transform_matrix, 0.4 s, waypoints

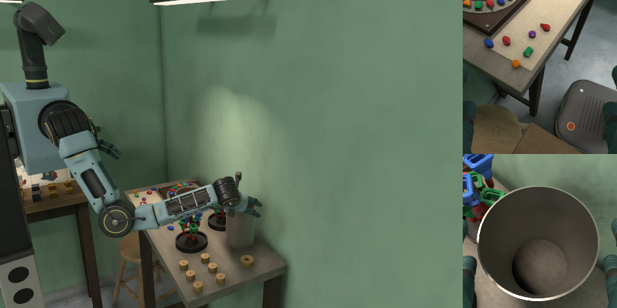R 545 -387 146, 62 46 -64, 60 -80 0, 112, tips 19 -66 131, 19 66 131, -19 66 131, -19 -66 131. L 313 282 156, 27 -76 -59, -93 -37 5, 112, tips 19 66 131, 19 -66 131, -19 -66 131, -19 66 131. Base. Camera -127 -1200 741, 57 74 -36, 80 -61 2
right matrix: 0.513 0.597 0.616 0.545 0.385 -0.802 0.456 -0.387 0.767 0.003 -0.642 0.146; gripper: 0.112; thumb: 0.019 -0.066 0.131; index: 0.019 0.066 0.131; middle: -0.019 0.066 0.131; ring: -0.019 -0.066 0.131
left matrix: 0.259 -0.926 0.275 0.313 -0.536 -0.374 -0.757 0.282 0.804 0.049 -0.593 0.156; gripper: 0.112; thumb: 0.019 0.066 0.131; index: 0.019 -0.066 0.131; middle: -0.019 -0.066 0.131; ring: -0.019 0.066 0.131
base: 0.000 0.000 0.000

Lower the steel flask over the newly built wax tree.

right matrix: 0.515 0.596 0.615 0.555 0.385 -0.803 0.456 -0.378 0.766 0.002 -0.643 0.129; thumb: 0.019 -0.065 0.131; middle: -0.019 0.065 0.131
left matrix: 0.258 -0.926 0.275 0.313 -0.536 -0.374 -0.757 0.282 0.804 0.048 -0.592 0.156
